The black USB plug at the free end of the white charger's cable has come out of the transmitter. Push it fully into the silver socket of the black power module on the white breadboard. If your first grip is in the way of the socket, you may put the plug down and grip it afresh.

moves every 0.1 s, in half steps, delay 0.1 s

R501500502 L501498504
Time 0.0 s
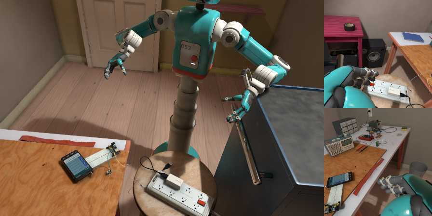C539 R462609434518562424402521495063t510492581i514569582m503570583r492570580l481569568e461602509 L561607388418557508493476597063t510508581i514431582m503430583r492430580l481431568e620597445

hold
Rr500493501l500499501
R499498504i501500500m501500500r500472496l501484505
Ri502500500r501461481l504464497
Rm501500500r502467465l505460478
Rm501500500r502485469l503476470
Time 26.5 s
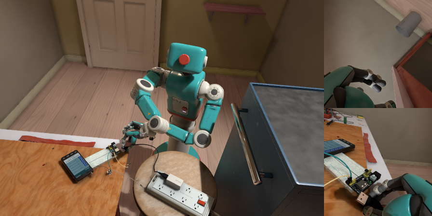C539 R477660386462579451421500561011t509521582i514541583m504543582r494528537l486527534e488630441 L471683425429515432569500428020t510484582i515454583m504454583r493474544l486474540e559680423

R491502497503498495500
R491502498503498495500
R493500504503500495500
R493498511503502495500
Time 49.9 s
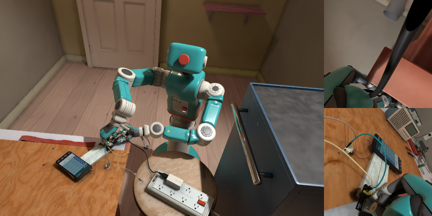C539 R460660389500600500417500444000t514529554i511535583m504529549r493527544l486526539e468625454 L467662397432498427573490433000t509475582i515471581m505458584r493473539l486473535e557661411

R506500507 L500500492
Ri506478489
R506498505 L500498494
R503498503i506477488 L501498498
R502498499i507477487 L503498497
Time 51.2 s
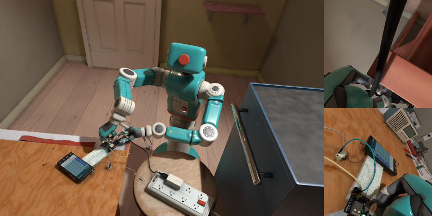C539 R460656388500600500417500444000t514528553i513524579m504529549r493527544l486526539e470624453 L469662396433498426574490433000t509475582i515471581m505460584r493473539l486473535e559661411

R506486507i500502501
R506492505i500501500
hold
hold
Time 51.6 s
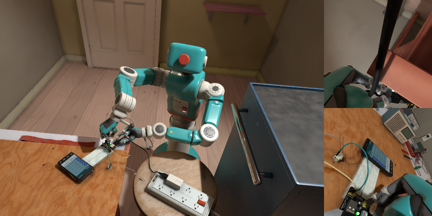C539 R461653388500600500417500444000t514529554i512530582m504529549r493527544l486526539e470623453 L470662396433498426574490433000t509475582i515471581m505460584r493473539l486473535e559661410

Ri499503501
hold
Ri500501500
hold
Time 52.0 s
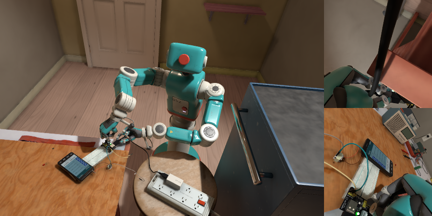C539 R461653388500600500417500444000t514529554i511531582m504529549r493527544l486526539e470623453 L470662396433498426574490433000t509475582i515471581m505460584r493473539l486473535e559661410

hold
R501496504i500502501 L503498503r500499499
R501492504 Lt501496499i500498501m499505498r500499500l500500501
R503486503i500501500 L503498503t501506500i501488502m500496498r500501502l501501502
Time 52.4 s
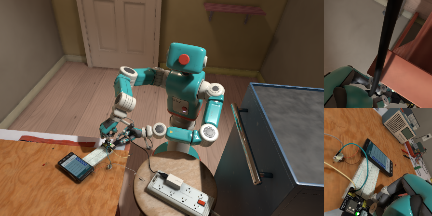C539 R461652388500600500417500444000t514529553i512530582m504529549r493527544l486526539e470623453 L470662396433498426574490433000t509475582i515471581m505460584r493473539l486473535e560661410

R502482506i500501500 Lt501514500i500479501m500490498r500501504l500501503
R500476506 L503498503t500515500i500480500m500489499
R498472507 Lt500513500i500485499r500500503l500500502
R498466509 L504498505t500509499i500494499
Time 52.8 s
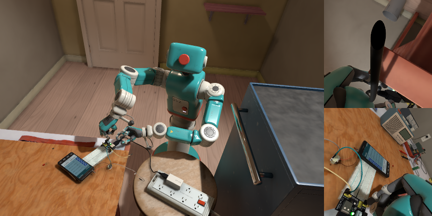C539 R461649389500600500417500444000t514529554i512532582m504529549r493527544l486526539e471621453 L470662396433498426574490433023t510486582i516454584m504451582r494473542l486474538e560661410

R497462511 Lt500506499
R497462511 L506492507l500500501
R496462514 L508488506t500501500
R496462516 L510478505t500497501
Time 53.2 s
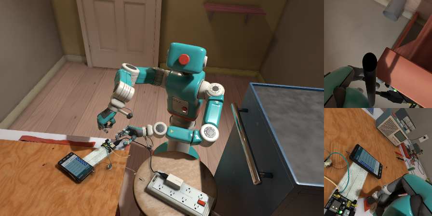C539 R460641390500600500417500444000t514529554i512532582m504529549r493527544l486526539e472619453 L470661397433498426574490433036t510494581i516448583m504448583r494473543l486474539e560661410

R495464518 L511468507t500496501
R495466518 L514458511
R495468518 L517452514t500498500
R499474517 L519450513
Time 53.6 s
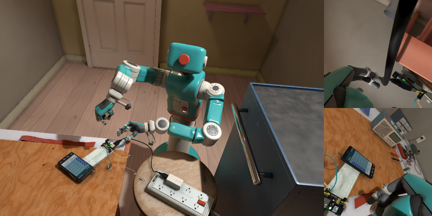C539 R458634393500600500417500444000t514529554i512532582m504529549r493527544l486526539e473616455 L472655398433498426574490433033t510491582i516448583m504448583r494473544l486474539e562657409

R500478515 L519452513t500499500
R500482515 L514460511
R502488512 L511468509
R502494508 L509478508
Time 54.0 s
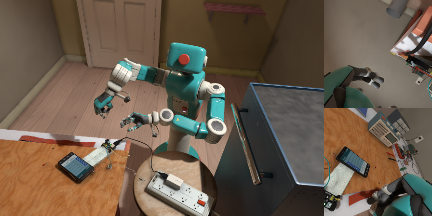C539 R457628395500600500417500444000t514529554i512532582m504529549r493527544l486526539e474614456 L476646400433498426574490433032t510490582i516448583m504448583r494473544l486474539e564650407

R503496503 L506488505
R503498503 L503494503
hold
L501498502
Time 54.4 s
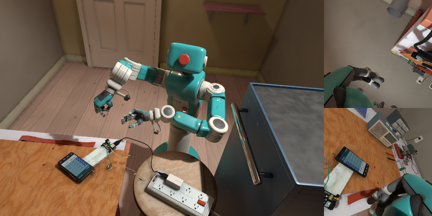C539 R458628396500600500417500444000t514529554i512532582m504529549r493527544l486526539e474613456 L477643401433498426574490433032t510490582i516448583m504448583r494473544l486474539e565648406

hold
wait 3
R502500506
hold
hold
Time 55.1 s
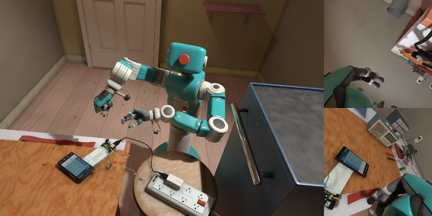C539 R457628396500600500417500444000t514529554i512532582m504529549r493527544l486526539e474613456 L477643401433498426574490433032t510490582i516448583m504448583r494473544l486474539e565648406

hold
Rt500501501i499502501
Rt499499511i499511503m500501507r500499503l500500501
Rt498488525i500524503m499506521r500500515l500498509
Rt497472526i501528500m499525530r499517532l499507525
Rt497466515i503526497m499539524r498540532l496528530
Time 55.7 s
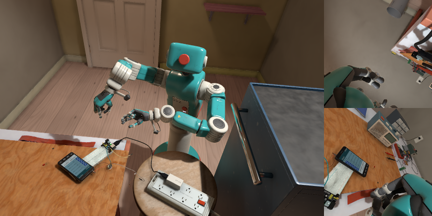C539 R457628396500600500417500444006t513524572i511549585m503531565r493525554l486524546e474613456 L477643401433498426574490433032t510490582i516448583m504448583r494473544l486474539e565648406

Rt498475504m500529511r499540519l496542517
Rt499487499m500517501r500524504l498532504
Rm500508500r500511499l499518496
Rm500505500r500505499
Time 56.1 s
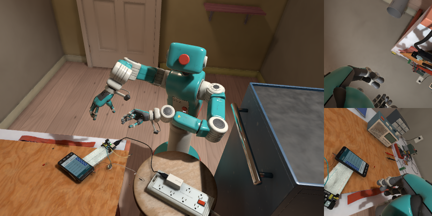C539 R457628396500600500417500444063t510493582i514568583m503566583r492566581l482564570e474613456 L477643401433498426574490433032t510490582i516448583m504448583r494473544l486474539e565648406

Rl500503498
hold
hold
hold
hold
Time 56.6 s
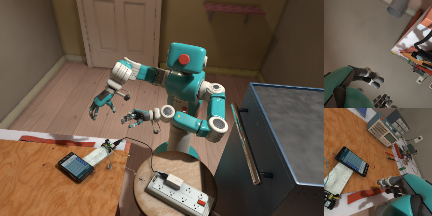C539 R457628396500600500417500444063t510492581i514569582m503570583r492570580l482567569e474613456 L477643401433498426574490433032t510490582i516448583m504448583r494473544l486474539e565648406

hold
hold
hold
hold
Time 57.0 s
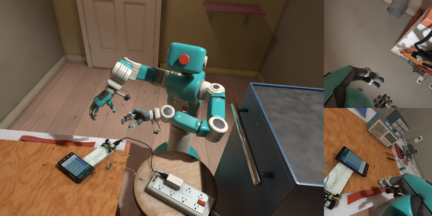C539 R457628396500600500417500444063t510492581i514569582m503570583r492570580l482566569e474613456 L477643401433498426574490433032t510490582i516448583m504448583r494473544l486474539e565648406

hold
hold
hold
hold
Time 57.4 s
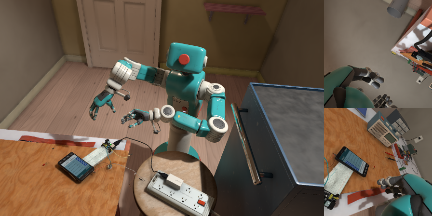C539 R457628396500600500417500444063t510492581i514569582m503570583r492570580l482566569e474613456 L477643401433498426574490433032t510490582i516448583m504448583r494473544l486474539e565648406

done
